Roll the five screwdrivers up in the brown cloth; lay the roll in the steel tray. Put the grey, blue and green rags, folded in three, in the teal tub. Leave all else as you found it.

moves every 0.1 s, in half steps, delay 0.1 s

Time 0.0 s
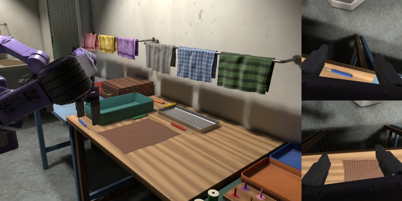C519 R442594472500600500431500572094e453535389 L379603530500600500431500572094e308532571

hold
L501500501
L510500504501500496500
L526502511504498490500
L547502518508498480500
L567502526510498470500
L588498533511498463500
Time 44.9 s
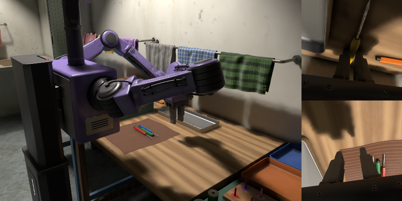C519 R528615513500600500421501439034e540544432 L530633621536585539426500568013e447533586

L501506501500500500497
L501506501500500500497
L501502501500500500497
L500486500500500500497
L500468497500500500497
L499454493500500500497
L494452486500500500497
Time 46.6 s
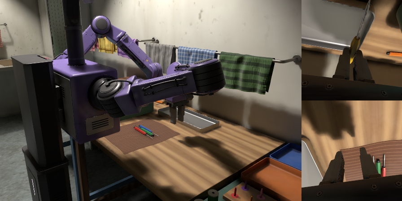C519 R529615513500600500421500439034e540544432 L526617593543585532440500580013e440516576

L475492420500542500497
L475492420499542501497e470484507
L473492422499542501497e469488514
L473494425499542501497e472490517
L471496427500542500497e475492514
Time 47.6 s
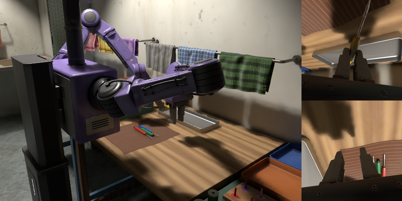C519 R529615513500600500421500439034e540544432 L513615558553585499504499600013e428509579

L470504437499542501497
L468506435499542501497e489518534
L468508435500542500497e493522533
L467508437499540499497e496524533
L468510438499540499497e500528534
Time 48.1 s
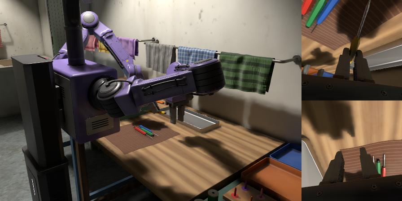C519 R529615513500600500421500439034e540544432 L507616545550585483533499594013e426512585

L468512441500540500497
L471514446500542500497
L474514452499542501497
L477516461499542501497
L479518468500540500497
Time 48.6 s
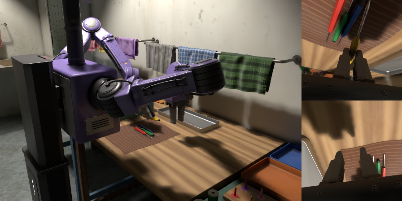C519 R529615513500600500421500439034e540544432 L500618533542585468561500579013e426519592

L484518476500534500497
L489520483500526500497
L491526489499518501500
L493532493500512500500
L496536496500508500500e517524506
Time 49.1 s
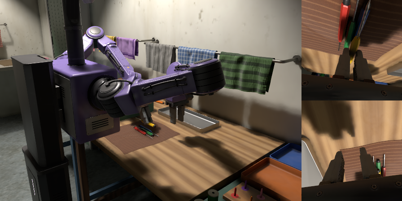C519 R529615513500600500421500439034e540544432 L497624528533585459578500563013e429531600

L497536497500506500500e518522501
L497526497e513516501
L499512499
hold
hold
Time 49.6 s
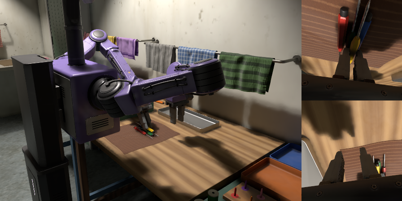C519 R529615513500600500421500439034e540544432 L497629528532585458579500561013e431534600

L500500500500500500510
L500500500500500500507
hold
hold
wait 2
L500496500501500499503
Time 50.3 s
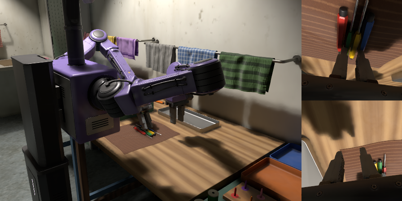C519 R529615513500600500421500439034e540544432 L497629528532585458579500561020e432534600

L499482504506500503500
L496464510510500507503
L494452514511500508500
L493452513511500508500
L496466507507500507500
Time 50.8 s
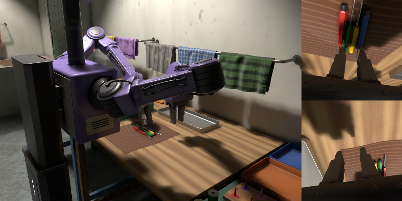C519 R529615513500600500421500439034e540544432 L496623530529588463579499561026e429530600

hold
hold
hold
hold
L512486531513506507503
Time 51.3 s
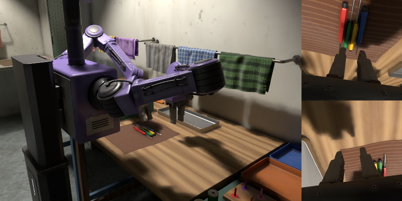C519 R529615513500600500421500439034e540544432 L496620530527590465579500561026e428528599

L524470561524510515504
L532460582531514520500e506494491
L532462585533514521500e514492486
L530466583533514521500
L530472583533514521504
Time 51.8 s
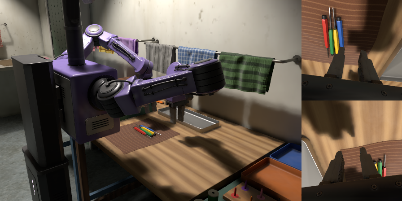C519 R529615513500600500421500439034e540544432 L501613544514597481584499554030e429527598

L527480583533514521500
L527488583534514520500
L526494585535514518500
L526500585535512515500
L526504585537512514500e538506470
